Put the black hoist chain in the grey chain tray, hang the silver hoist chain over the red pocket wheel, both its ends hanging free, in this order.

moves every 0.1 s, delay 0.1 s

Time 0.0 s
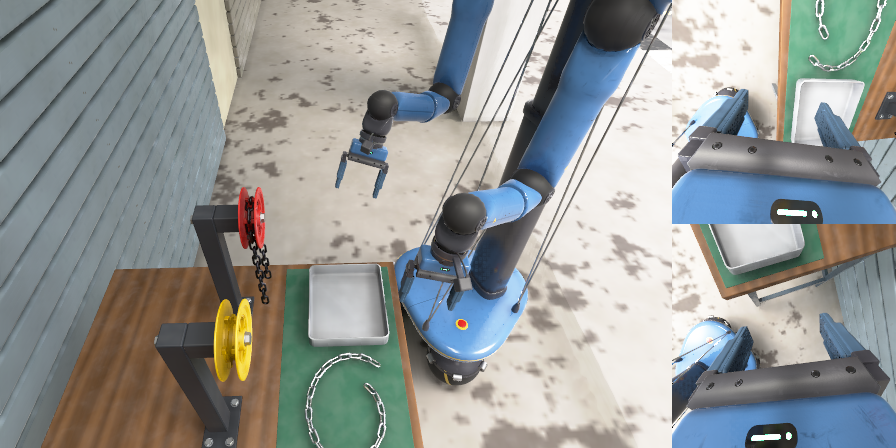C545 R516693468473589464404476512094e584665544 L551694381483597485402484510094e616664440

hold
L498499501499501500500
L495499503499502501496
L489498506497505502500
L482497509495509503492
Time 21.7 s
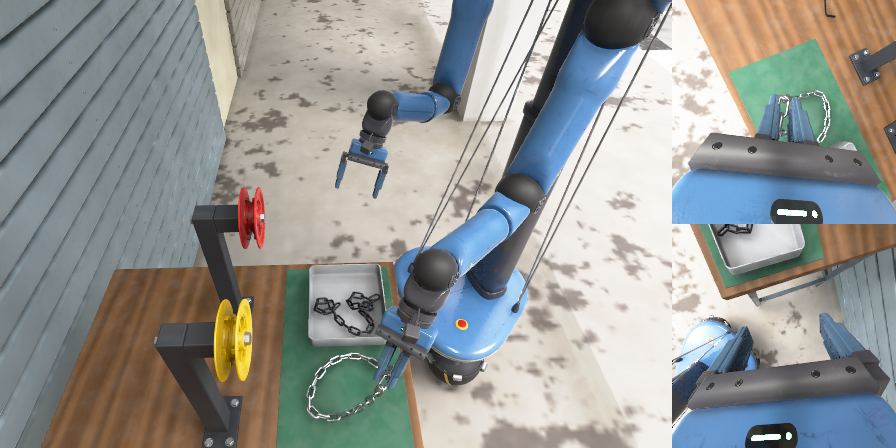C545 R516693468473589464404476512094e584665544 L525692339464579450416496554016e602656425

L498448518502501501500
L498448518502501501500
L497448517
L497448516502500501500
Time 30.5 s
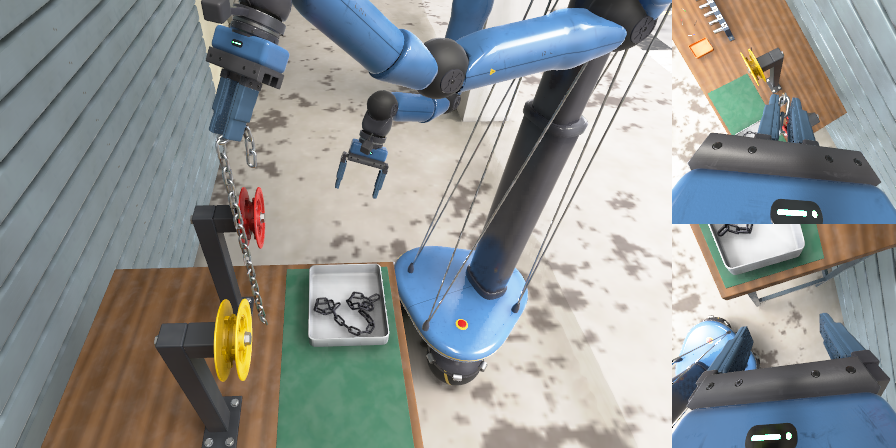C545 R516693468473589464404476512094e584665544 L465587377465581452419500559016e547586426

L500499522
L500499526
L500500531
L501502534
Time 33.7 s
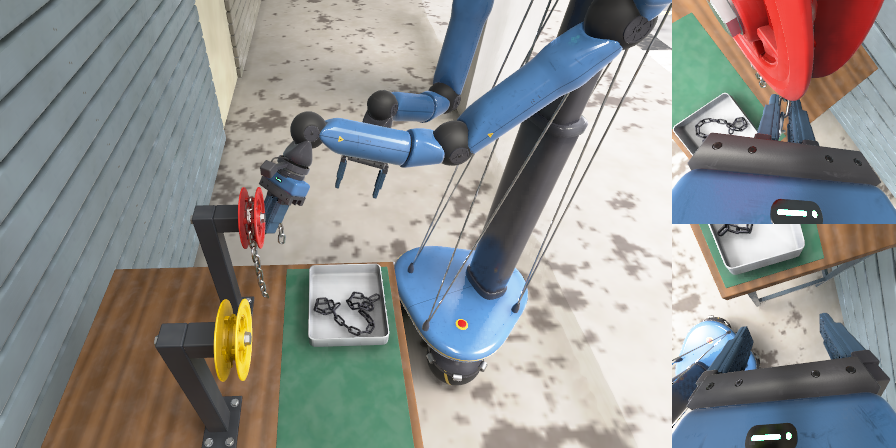C545 R516693468473589464404476512094e584665544 L464671413458579456428500569016e567639448

hold
hold
hold
hold
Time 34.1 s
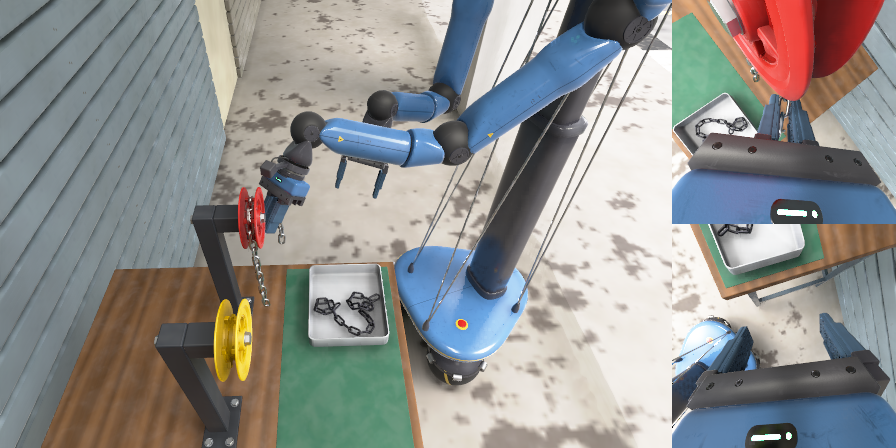C545 R516693468473589464404476512094e584665544 L464671413458579456428500569016e567639448

hold
hold
hold
hold
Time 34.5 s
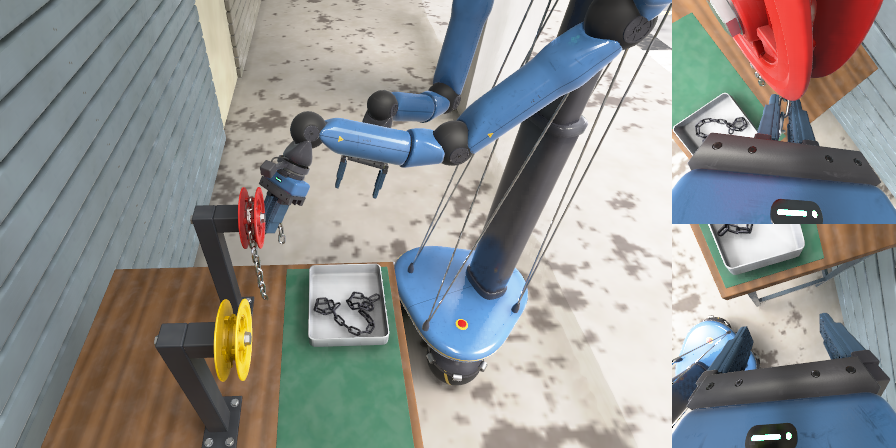C545 R516693468473589464404476512094e584665544 L464671413458579456428500569016e567639448

hold
hold
hold
hold
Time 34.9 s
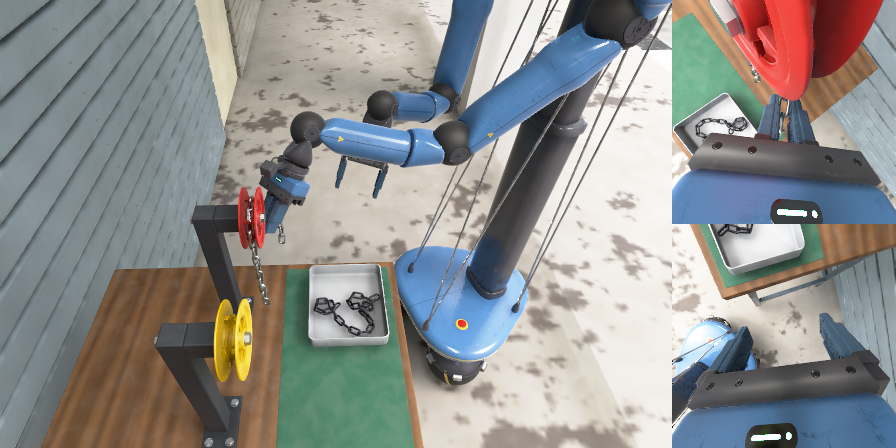C545 R516693468473589464404476512094e584665544 L464671413458579456428500569016e567639448

hold
hold
hold
hold
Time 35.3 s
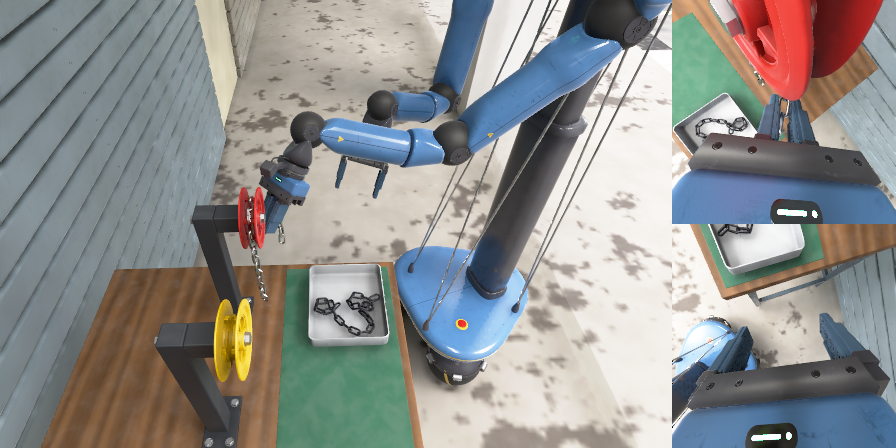C545 R516693468473589464404476512094e584665544 L464671413458579456428500569016e567639448

hold
hold
hold
hold
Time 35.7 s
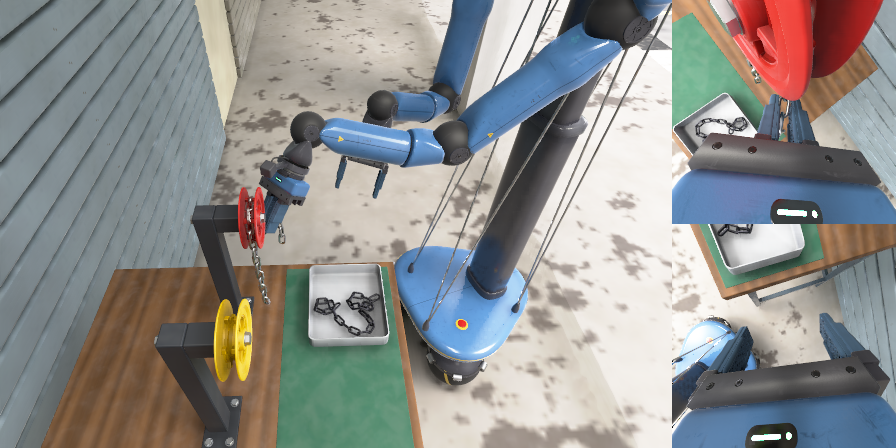C545 R516693468473589464404476512094e584665544 L464671413458579456428500569016e567639448

hold
hold
hold
hold
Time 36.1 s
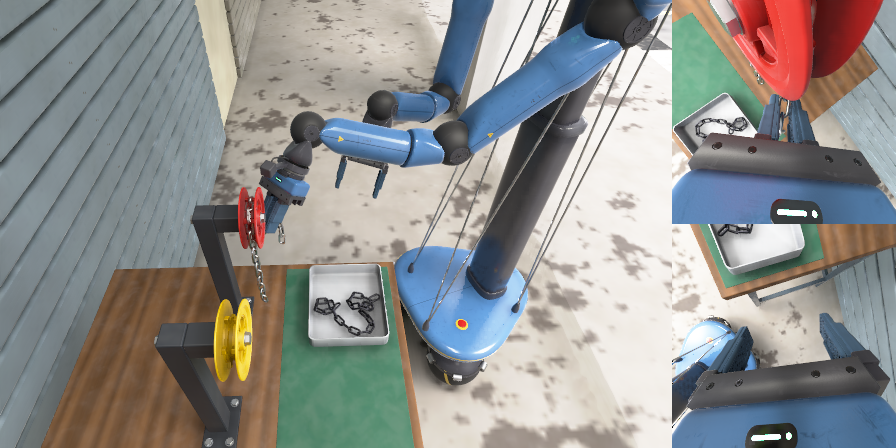C545 R516693468473589464404476512094e584665544 L464671413458579456428500569016e567639448

hold
hold
hold
hold
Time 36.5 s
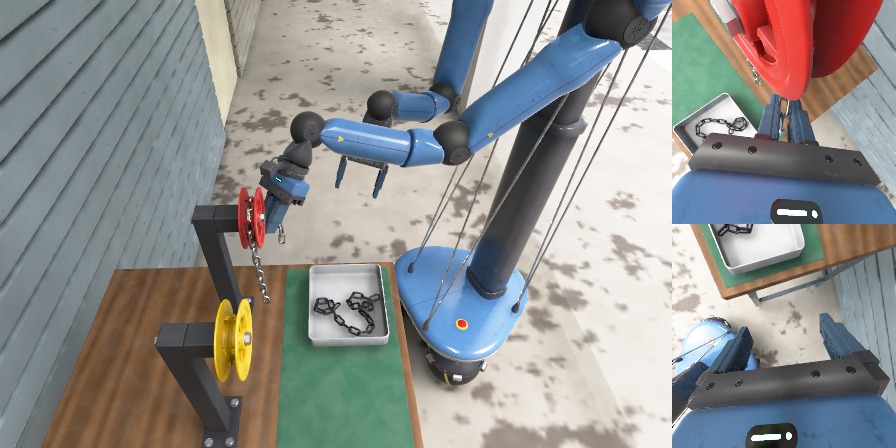C545 R516693468473589464404476512094e584665544 L464671413458579456428500569016e567639448

hold
hold
hold
hold
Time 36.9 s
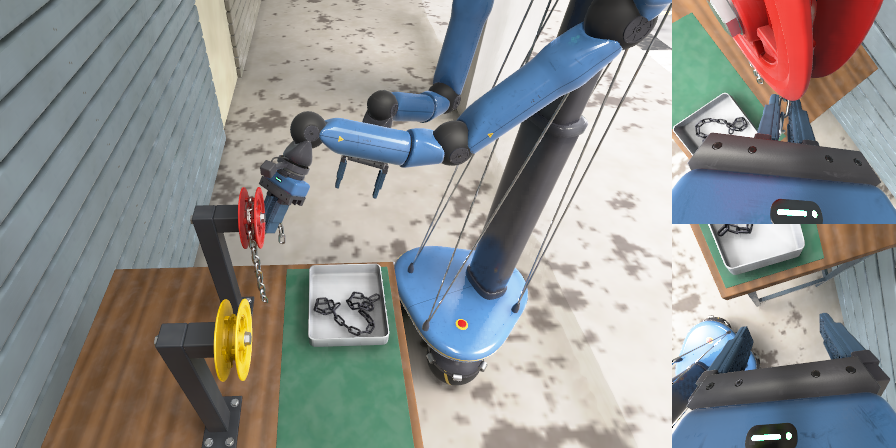C545 R516693468473589464404476512094e584665544 L464671413458579456428500569016e567639448

hold
hold
hold
hold
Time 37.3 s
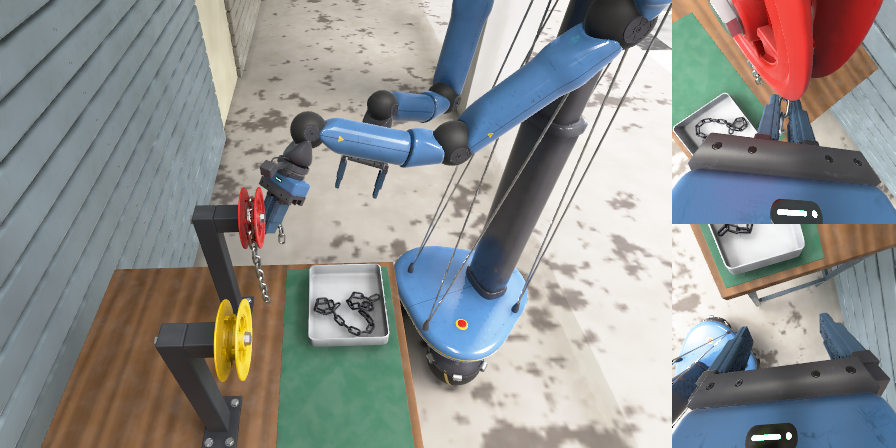C545 R516693468473589464404476512094e584665544 L464671413458579456428500569016e567639448

hold
hold
hold
hold
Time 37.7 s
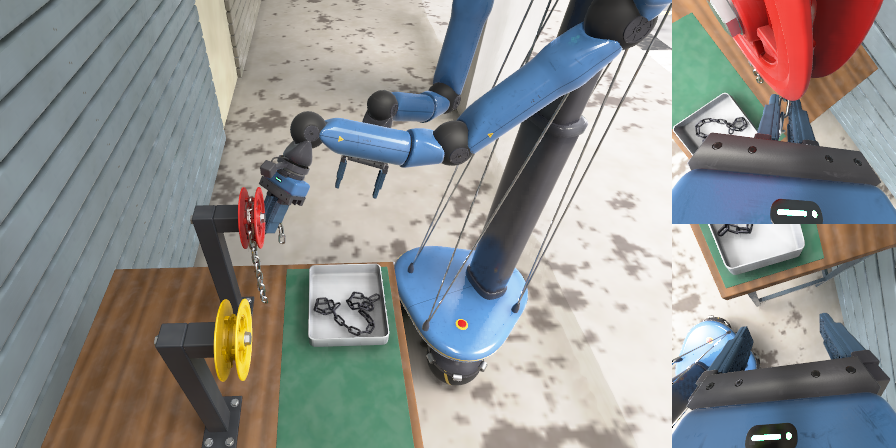C545 R516693468473589464404476512094e584665544 L464671413458579456428500569016e567639448

hold
hold
L500500500500500500534
hold
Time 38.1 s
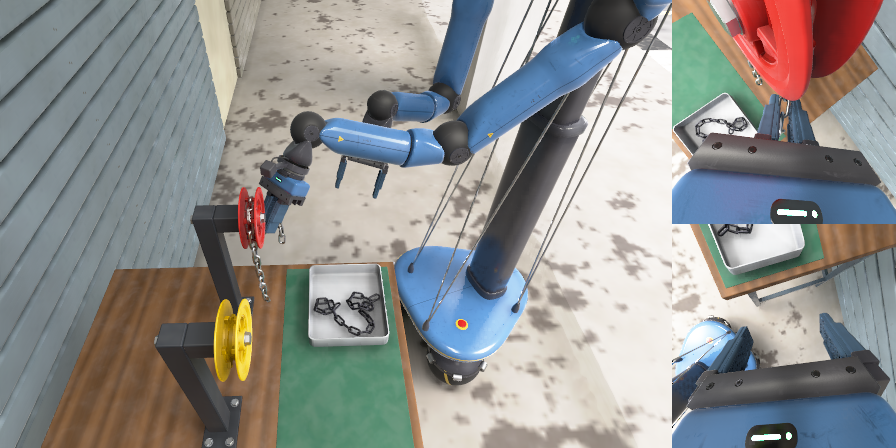C545 R516693468473589464404476512094e584665544 L464671413458579456428500569016e567639448

hold
hold
hold
hold
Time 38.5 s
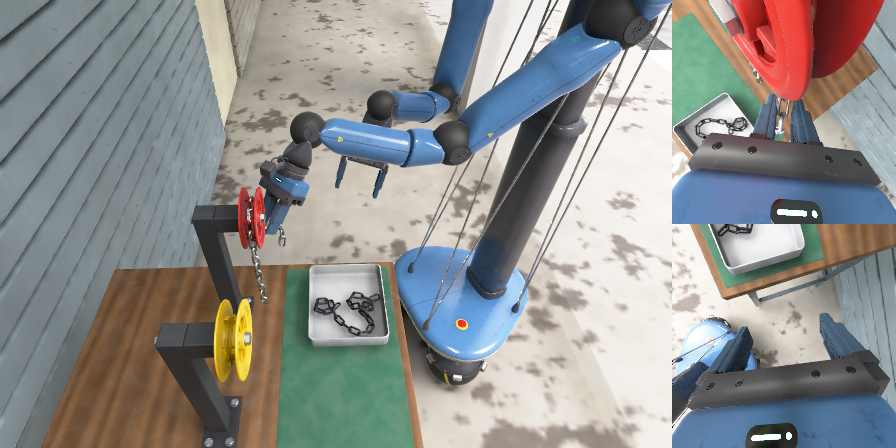C545 R516693468473589464404476512094e584665544 L464672413458579456428500569031e567639448

hold
hold
L501500502
L504499504
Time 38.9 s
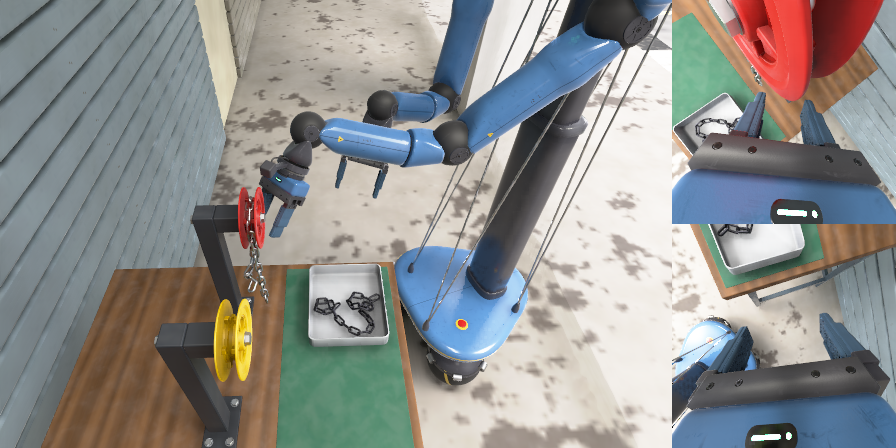C545 R516693468473589464404476512094e584665544 L464671413458579456428500569050e567639448

L510499508
L517500513
L524500515
L531500514
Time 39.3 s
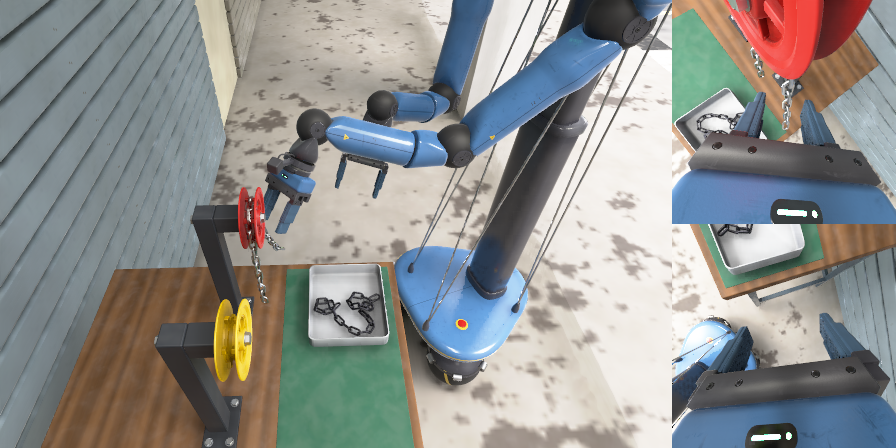C545 R516693468473589464404476512094e584665544 L468671416458579456428500569050e571643449

L535500512
L536500511
L532500509
L522500506
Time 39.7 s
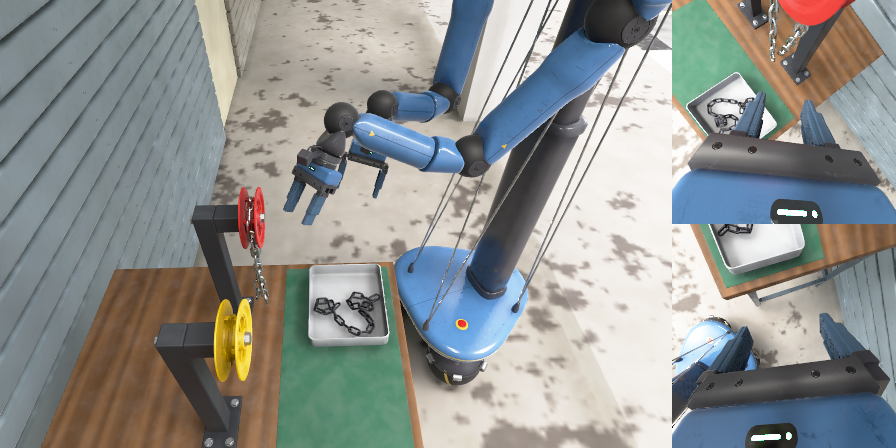C545 R516693468473589464404476512094e584665544 L483671422457579456428499569050e583652452

L512500503
L505500501
hold
hold
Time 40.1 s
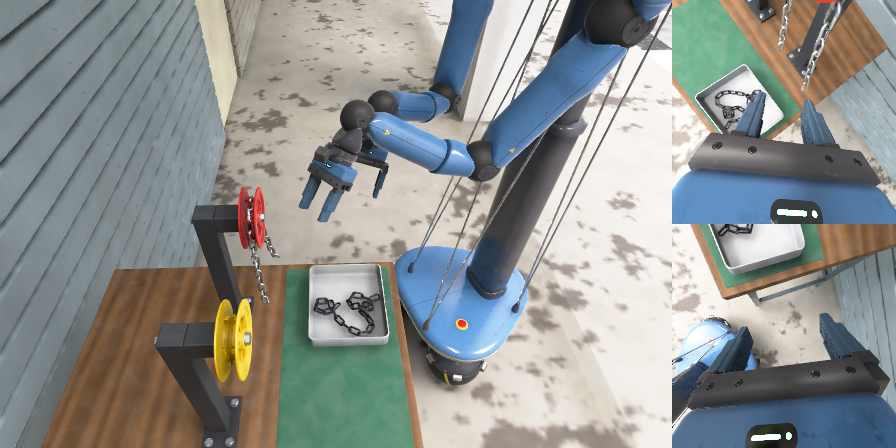C545 R516693468473589464404476512094e584665544 L490671424458579456428500569050e588656453

L500500500
hold
hold
L500500500
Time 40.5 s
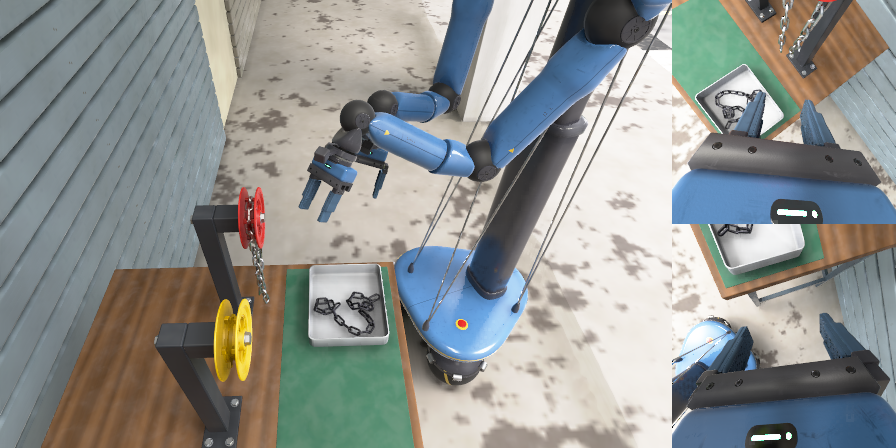C545 R516693468473589464404476512094e584665544 L490671424458579456428500569050e588655453

hold
hold
L500500500
hold
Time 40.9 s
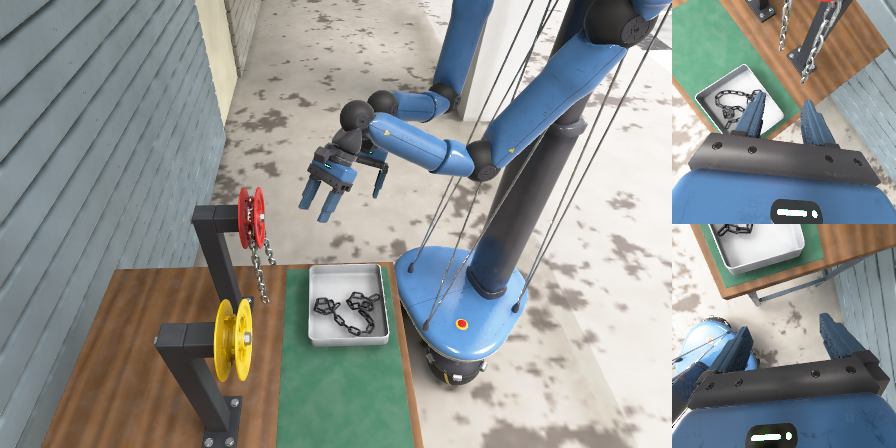C545 R516693468473589464404476512094e584665544 L490672424458579456428500569050e588655453

hold
hold
hold
hold
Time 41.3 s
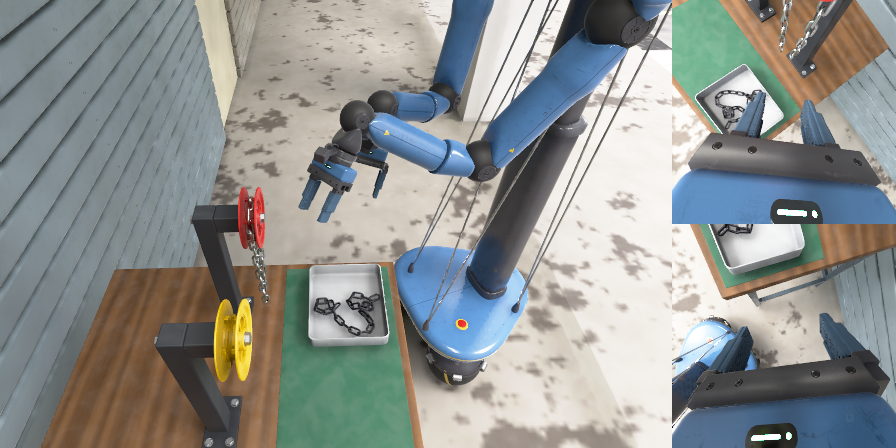C545 R516693468473589464404476512094e584665544 L490672424458579456428500569050e588655453

hold
hold
hold
hold
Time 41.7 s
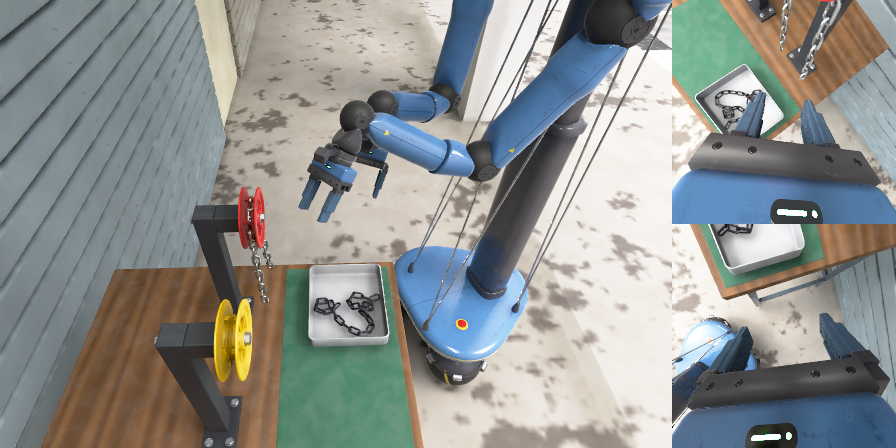C545 R516693468473589464404476512094e584665544 L490672424458579456428500569050e588655453

hold
hold
hold
hold
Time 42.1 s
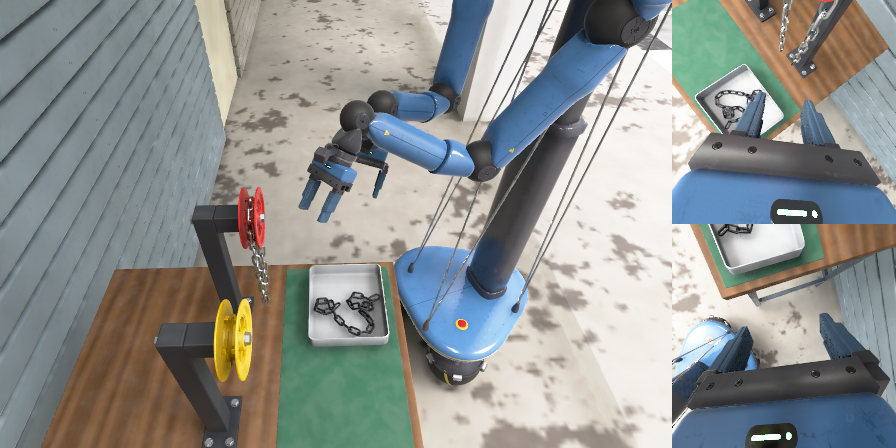C545 R516693468473589464404476512094e584665544 L490672424458579456428500569050e588655453

hold
hold
hold
hold
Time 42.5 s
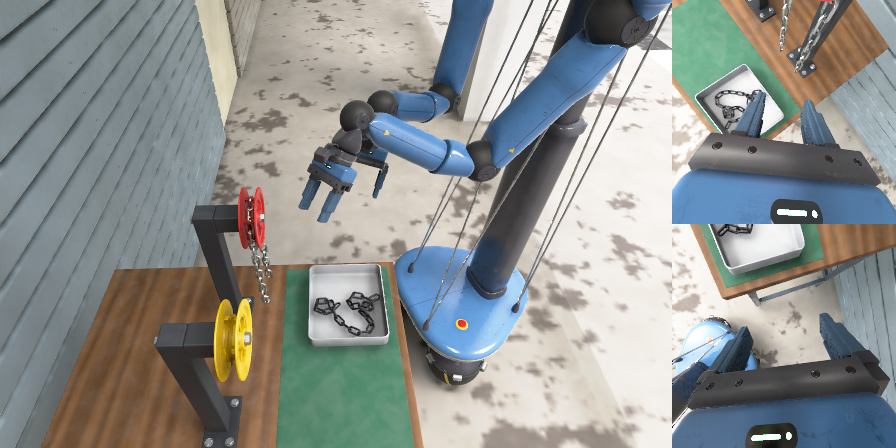C545 R516693468473589464404476512094e584665544 L490672424458579456428500569050e588655453

hold
hold
hold
hold
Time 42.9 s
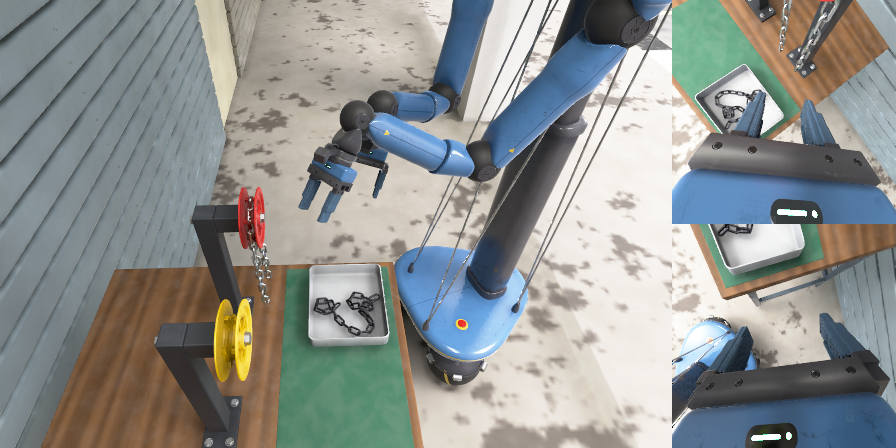C545 R516693468473589464404476512094e584665544 L490672424458579456428500569050e588655453

hold
hold
hold
hold
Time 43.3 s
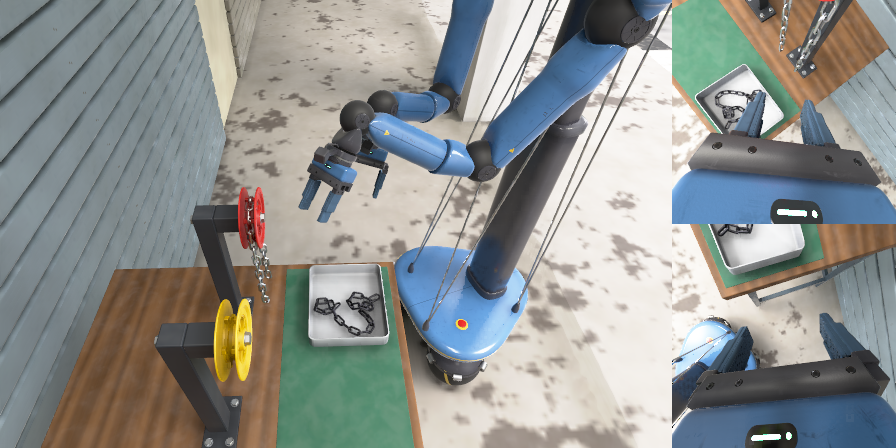C545 R516693468473589464404476512094e584665544 L490672424458579456428500569050e588655453

done
